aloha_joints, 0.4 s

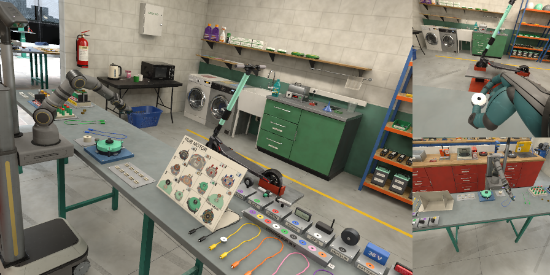R joints 31 31 37 99 25 9 1, 615 83 140, 17 59 -79, 96 -28 0, 12, tips 14 22 91, 15 55 92, 6 37 53. Torso joints 552. Base. Camera -475 -1664 773, 71 62 -34, 69 -71 15
[0.534, 0.538, 0.639, 1.735, 0.438, 0.162, 0.013, 0.15, 0.014, 0.022, 0.091, 0.015, 0.055, 0.092, 0.006, 0.037, 0.053, 0.552, 0.000, 0.000, 0.000]

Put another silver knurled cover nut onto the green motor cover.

[1.263, 0.597, 1.088, 1.911, 0.465, 0.356, -0.412, 0.00, 0.015, 0.028, 0.088, 0.016, 0.046, 0.088, 0.006, 0.037, 0.053, 0.552, 0.000, 0.000, 0.000]
